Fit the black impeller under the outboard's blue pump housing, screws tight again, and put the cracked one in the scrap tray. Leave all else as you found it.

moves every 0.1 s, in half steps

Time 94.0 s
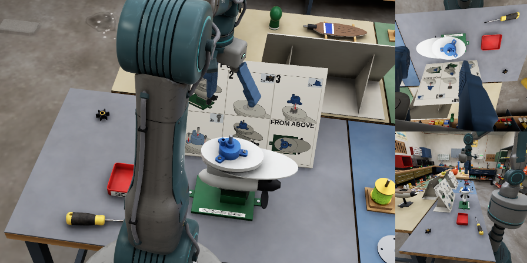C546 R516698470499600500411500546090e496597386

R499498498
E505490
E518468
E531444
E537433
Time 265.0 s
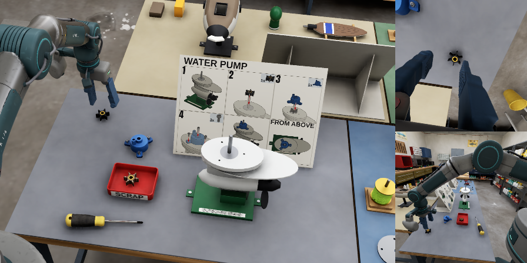C546 R428779545500600500403500523056e415667464

hold
hold
R496512501
R493528504
R491542504
R495544503
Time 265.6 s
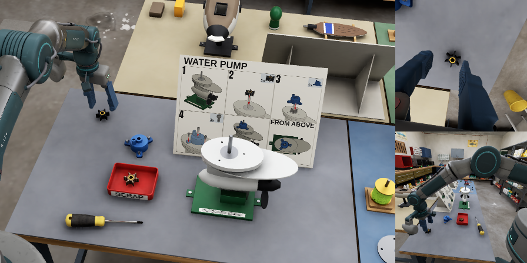C546 R427785546500600500403500523056e415672465

R498542500
R500538498
R503528497
R507518494
R507506496
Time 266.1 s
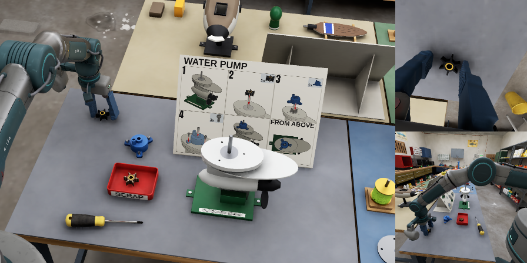C546 R427795547500600500403500523056e415679467

hold
hold
R501498496500500500479
hold
hold
hold
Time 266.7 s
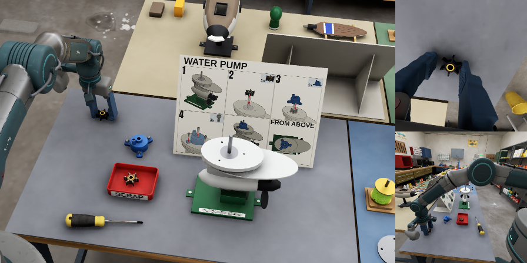C546 R427795546500600500403500523039e415680467

hold
hold
R500498498
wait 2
R500478498
R500458498
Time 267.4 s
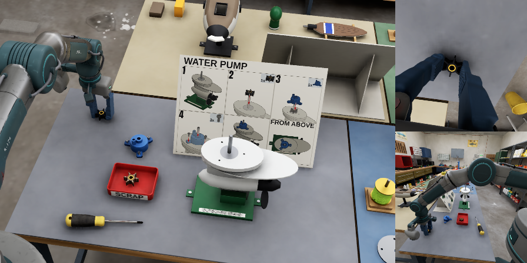C546 R427794546500600500403500523036e415679467

R501448498
R501454496
R501470498
hold
hold
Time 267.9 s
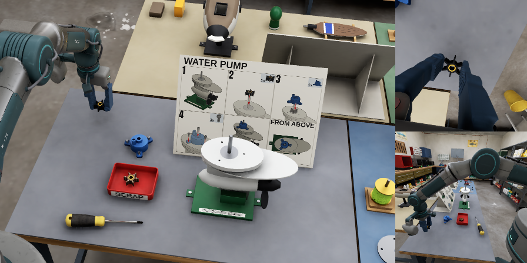C546 R427785546500600500403500523036e415672465

hold
hold
R511482487
R525466477498504500500
R543446465496508501500
